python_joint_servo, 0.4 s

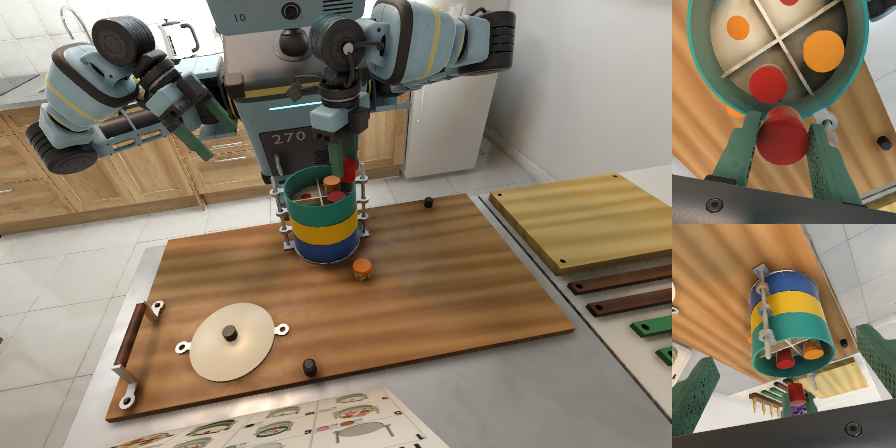R joints 113 58 -41 131 -63 93 -172, 352 -184 1139, 16 50 -85, -95 30 0, 110. L joints 141 21 -87 98 113 -98 124, 446 52 1094, 0 1 -100, -71 71 1, 37. Torso joints 393. Base. Camera 973 -30 1410, -75 8 -66, 16 98 -7
right.servo_j([1.976, 1.021, -0.708, 2.292, -1.100, 1.627, -3.006])
right.gripper.move(0.110)
left.servo_j([2.456, 0.366, -1.519, 1.709, 1.970, -1.713, 2.164])
left.gripper.move(0.037)
torso.move(0.393)
base.move(0.000, 0.000, 0.000)

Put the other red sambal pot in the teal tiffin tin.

left.servo_j([2.493, 0.179, -1.474, 1.703, 2.026, -1.681, 2.353])
left.gripper.move(0.035)
